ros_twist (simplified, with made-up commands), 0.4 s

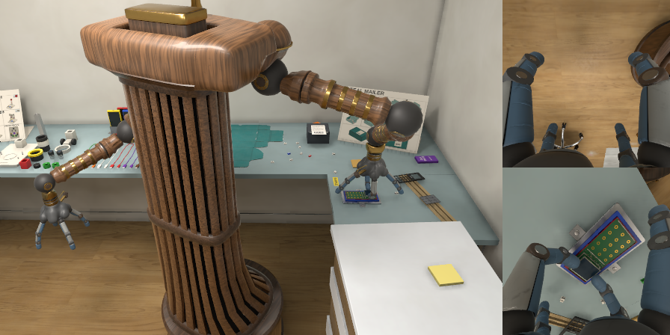R 455 -518 808, 0 0 -100, 88 48 0, 37, tips 0 -29 163, 136 0 165, 0 27 164, -136 0 165. L -334 621 663, 0 0 -100, 96 -27 0, 195, tips 0 110 179, 110 0 179, 0 -110 179, -110 0 179. Base. Camera -1053 -931 1866, 70 48 -52, 54 -84 -4

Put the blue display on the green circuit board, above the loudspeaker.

right_twist: {linear: {x: -0.001, y: -0.002, z: -0.007}, angular: {x: 0.00, y: 0.00, z: -0.01}}
right_gripper: {position: 0.022}
right_thumb: {thumb_x: 0.000, thumb_y: 0.000, thumb_z: 0.000}
right_index: {index_x: 0.000, index_y: 0.000, index_z: 0.000}
right_middle: {middle_x: 0.000, middle_y: 0.000, middle_z: 0.000}
right_ring: {ring_x: 0.000, ring_y: 0.000, ring_z: 0.000}
left_twist: {linear: {x: 0.000, y: 0.000, z: 0.000}, angular: {x: 0.00, y: 0.00, z: 0.00}}
left_gripper: {position: 0.195}
left_thumb: {thumb_x: 0.000, thumb_y: 0.000, thumb_z: 0.000}
left_index: {index_x: 0.000, index_y: 0.000, index_z: 0.000}
left_middle: {middle_x: 0.000, middle_y: 0.000, middle_z: 0.000}
left_ring: {ring_x: 0.000, ring_y: 0.000, ring_z: 0.000}
cmd_vel: {linear: {x: 0.000, y: 0.000}, angular: {z: 0.000}}
